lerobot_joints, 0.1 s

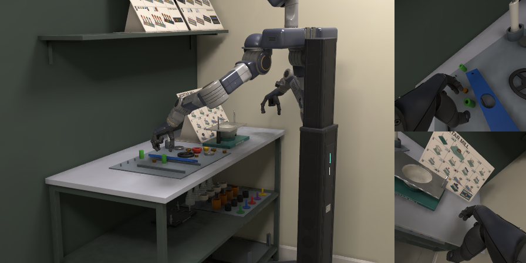R joints 106 13 -60 116 36 -92 -32, 354 -397 152, 0 0 -100, 100 0 0, 84, tips 15 -3 124, 23 96 125, 7 96 125, -10 40 66, -22 39 60. L joints 81 67 -112 95 35 -44 50, 478 370 75, 0 0 -100, -98 -20 0, 49, tips 15 -15 124, 23 -79 125, 6 -79 125, -10 -40 66, -21 -39 60. Torso joints 708. Base. Camera -1113 2171 644, 60 -77 -20, -79 -61 -1
{"right_j1.pos": 106.2, "right_j2.pos": 13.0, "right_j3.pos": -60.4, "right_j4.pos": 116.3, "right_j5.pos": 35.7, "right_j6.pos": -91.5, "right_j7.pos": -32.4, "right_grip.pos": 87, "right_thumb_x.pos": 15.3, "right_thumb_y.pos": -2.5, "right_thumb_z.pos": 124.2, "right_index_x.pos": 23.4, "right_index_y.pos": 96.5, "right_index_z.pos": 125.3, "right_middle_x.pos": 6.6, "right_middle_y.pos": 96.3, "right_middle_z.pos": 125.2, "right_ring_x.pos": -10.0, "right_ring_y.pos": 40.4, "right_ring_z.pos": 65.6, "right_little_x.pos": -21.6, "right_little_y.pos": 38.7, "right_little_z.pos": 59.7, "left_j1.pos": 81.3, "left_j2.pos": 67.0, "left_j3.pos": -112.0, "left_j4.pos": 95.1, "left_j5.pos": 35.0, "left_j6.pos": -44.0, "left_j7.pos": 50.2, "left_grip.pos": 51, "left_thumb_x.pos": 15.1, "left_thumb_y.pos": -14.8, "left_thumb_z.pos": 124.0, "left_index_x.pos": 23.3, "left_index_y.pos": -78.8, "left_index_z.pos": 125.3, "left_middle_x.pos": 6.0, "left_middle_y.pos": -79.0, "left_middle_z.pos": 125.1, "left_ring_x.pos": -9.7, "left_ring_y.pos": -40.4, "left_ring_z.pos": 65.8, "left_little_x.pos": -21.4, "left_little_y.pos": -38.7, "left_little_z.pos": 59.8, "t1.pos": 707.6, "forward.pos": 0.0, "left.pos": 0.0, "turn_left.pos": 0.0}

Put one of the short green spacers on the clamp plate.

{"right_j1.pos": 106.2, "right_j2.pos": 13.0, "right_j3.pos": -60.4, "right_j4.pos": 116.2, "right_j5.pos": 35.7, "right_j6.pos": -91.5, "right_j7.pos": -32.4, "right_grip.pos": 88, "right_thumb_x.pos": 15.1, "right_thumb_y.pos": -3.1, "right_thumb_z.pos": 124.3, "right_index_x.pos": 23.4, "right_index_y.pos": 97.1, "right_index_z.pos": 125.3, "right_middle_x.pos": 6.5, "right_middle_y.pos": 96.1, "right_middle_z.pos": 125.3, "right_ring_x.pos": -10.1, "right_ring_y.pos": 40.4, "right_ring_z.pos": 65.6, "right_little_x.pos": -21.3, "right_little_y.pos": 38.6, "right_little_z.pos": 59.8, "left_j1.pos": 81.2, "left_j2.pos": 67.0, "left_j3.pos": -111.9, "left_j4.pos": 95.1, "left_j5.pos": 34.9, "left_j6.pos": -44.1, "left_j7.pos": 50.2, "left_grip.pos": 50, "left_thumb_x.pos": 15.1, "left_thumb_y.pos": -17.2, "left_thumb_z.pos": 124.0, "left_index_x.pos": 23.3, "left_index_y.pos": -76.7, "left_index_z.pos": 125.3, "left_middle_x.pos": 6.0, "left_middle_y.pos": -77.0, "left_middle_z.pos": 125.1, "left_ring_x.pos": -9.7, "left_ring_y.pos": -40.4, "left_ring_z.pos": 65.9, "left_little_x.pos": -21.2, "left_little_y.pos": -38.7, "left_little_z.pos": 59.9, "t1.pos": 707.6, "forward.pos": 0.0, "left.pos": 0.0, "turn_left.pos": 0.0}
